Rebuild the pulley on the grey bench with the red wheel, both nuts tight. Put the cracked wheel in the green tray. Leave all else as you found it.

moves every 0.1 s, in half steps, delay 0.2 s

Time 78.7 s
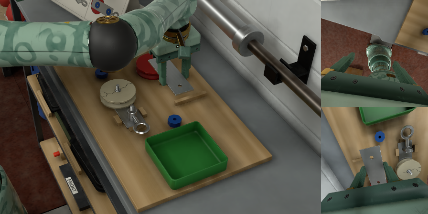C542 R509708501499600500410499457050e476634438 L402680562500600500549500413110e365621624

R521554505
R504556499
R498544498
R498526498
R498510500
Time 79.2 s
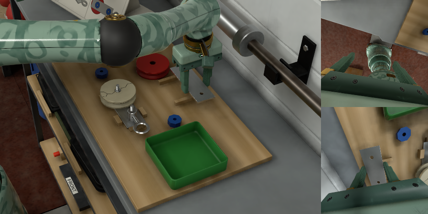C542 R520720504500600499409499458050e477643449 L402680562500600500549500413110e365621625

R498500500
hold
R498496498
hold
R498498498500500500517
hold
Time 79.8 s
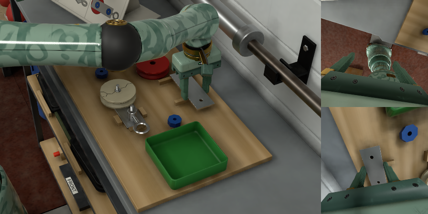C542 R520723504500600500409500457050e477644449 L402680562500600500549500413110e365621625

hold
hold
R498494498
R498468498
R494440499502500498537
R475422497
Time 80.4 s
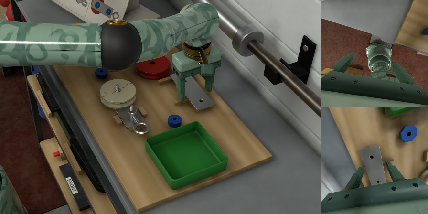C542 R520720504500600500409500458067e477642449 L402680562500600500549500413110e365621625

R451420497
R421446495
R396480494
R386498494500498502500
R382504494
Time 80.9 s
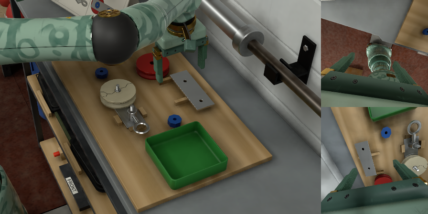C542 R504706504502600500409501458104e476632438 L402680562500600500549500413110e365621625

R382504494e495494478
R386504496e497492490
R406504495499500504500
R435504495
R465502497
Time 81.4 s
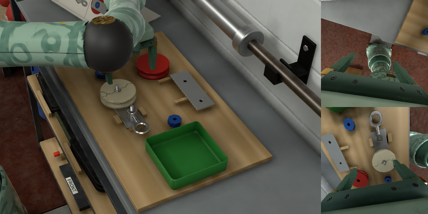C542 R476706502502600500410501457104e475631432 L401680562500600500549500413110e365621625

R486500498
hold
hold
hold
hold
hold
